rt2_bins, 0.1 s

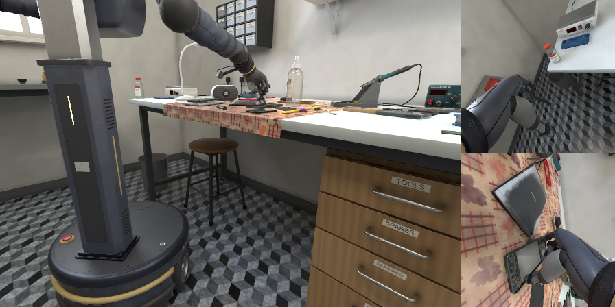R 179 -571 782, -9 -50 -86, 99 -16 -1, 52, tips 15 1 125, 15 93 125, 6 43 74, -10 40 66, -21 39 59. L 400 294 952, 0 1 -100, -100 0 0, 72, tips 15 12 123, 15 -106 124, 6 -44 74, -10 -40 66, -22 -39 59. Base. Camera -817 -515 856, 95 8 -29, 8 -100 0

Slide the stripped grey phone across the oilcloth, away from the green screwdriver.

0 128 128 127 128 128 128 115 128 128 128 128 128 128 128 128 128 128 128 128 128 128 128 128 128 128 128 128 128 65 128 128 128 128 128 128 128 128 128 128 128 128 128 128 128 128 128 128
